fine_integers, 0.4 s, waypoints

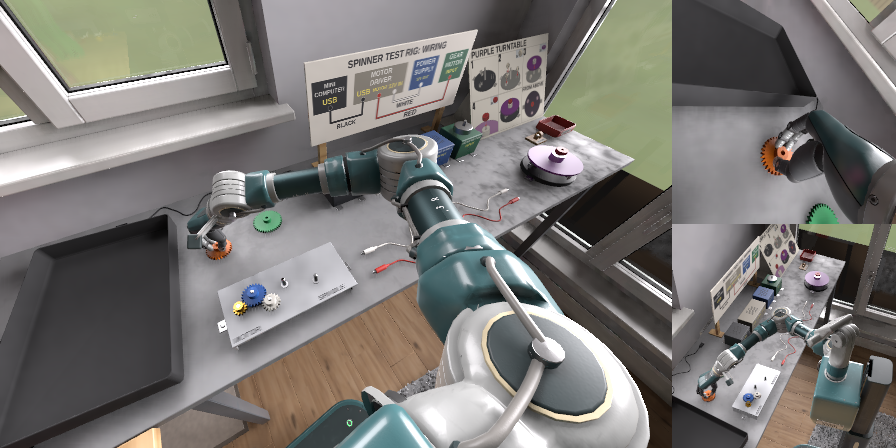R 593 -27 23, 1 0 -100, 82 57 1, 13, tips 15 33 124, 24 60 125, 6 64 125, -10 40 63, -21 39 57. Base. Camera 116 -48 554, 52 -38 -77, -59 -81 0
59345,-2704,2286,14576,27752,113,1344,1487,3322,12406,2407,5959,12513,638,6372,12469,-1000,3975,6295,-2111,3893,5671,0,0,0

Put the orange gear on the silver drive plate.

58456,-4126,8232,14337,27889,118,0,1586,4218,12205,2307,5359,12313,643,5968,12366,-992,4078,5809,-2079,3970,5283,0,-1,-1
